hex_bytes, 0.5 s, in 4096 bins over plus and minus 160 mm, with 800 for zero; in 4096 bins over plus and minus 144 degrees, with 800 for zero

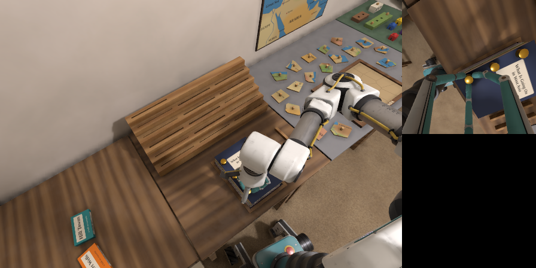R 95 770 251, 0 100 0, 40 0 92, 21, tips 0 -16 199, 14 8 199, -16 9 200. Base. Camera 1607, -7 84 54, 100 9 0

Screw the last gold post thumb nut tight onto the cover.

80580B7EF7FA7FE694D8B8007D78018238118017F880F801800800800
